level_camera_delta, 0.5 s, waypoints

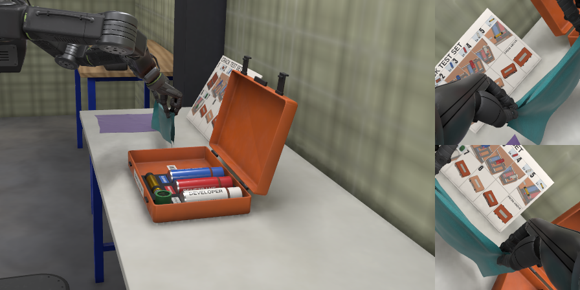R -128 464 1661, 5 100 2, 91 -6 42, 0, tips 12 28 106, 21 39 105, 6 39 106, -8 36 47, -18 35 43. L -180 463 1839, 5 100 1, -99 6 -13, 0, tips 14 -30 104, 19 -38 104, 5 -38 105, -9 -36 47, -18 -35 42. Base. Camera 607, 2 32 95, 100 -5 0

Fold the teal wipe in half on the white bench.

R450560480512500473500t504529487i495489495m497487492r500500500l500500500 L450560490504500470501t502476489i496511495m499510493r500500500l501501501 B500500500
